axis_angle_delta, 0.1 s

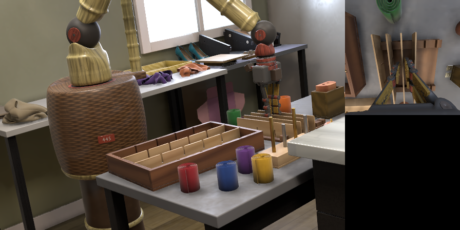R 481 524 50, 0 0 -100, -41 91 0, 13. Camera 2051 -202 498, -95 24 -23, 27 95 -14

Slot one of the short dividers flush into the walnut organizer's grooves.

position: 0.0 0.0 0.0; rotation: 0.69 0.22 0.69 0.4
